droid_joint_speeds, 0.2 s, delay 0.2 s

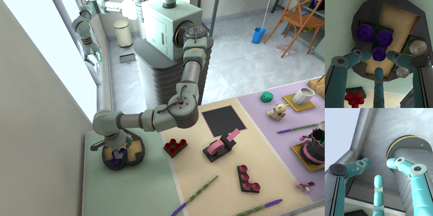R joints 91 62 -93 123 -125 106 52, 406 -300 149, 0 0 -100, -90 43 0, 34, tips 0 -25 147, 22 13 146, -22 12 146. L joints 84 47 -96 88 -121 95 -52, 536 304 77, -1 -2 -100, 43 -90 1, 34, tips 0 25 146, 21 -13 147, -22 -13 146. Torso joints 333. Base. Camera 530 705 791, -31 -54 -78, -82 57 -6

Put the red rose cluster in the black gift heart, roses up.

[0.00, 0.00, 0.00, -0.01, 0.00, 0.00, -0.01, 0.76, 0.000, 0.000, 0.000, 0.000, 0.000, 0.000, 0.000, 0.000, 0.000, -0.10, 0.42, 0.17, 0.59, -0.16, 0.15, 1.34, 0.76, 0.000, 0.000, 0.000, 0.000, 0.000, 0.000, 0.000, 0.000, 0.000, 0.000, 0.000, 0.000, 0.00]
